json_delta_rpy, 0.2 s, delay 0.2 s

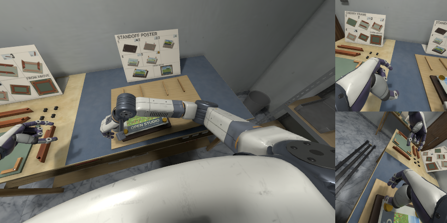R 386 167 69, 0 0 -100, 13 99 0, 30, tips 15 25 125, 24 69 125, 6 69 125, -10 40 66, -21 39 60. L 428 401 150, 28 -58 -77, -90 -44 0, 38, tips 11 -9 124, 21 -88 125, 5 -36 72, -9 -34 63, -20 -35 59. Base. Head -15 56. Camera 119 -18 584, 54 -14 -83, -26 -97 0

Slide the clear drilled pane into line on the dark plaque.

{"right": {"position": {"x": -0.1, "y": 0.4, "z": -1.5}, "grip": 0.33}}
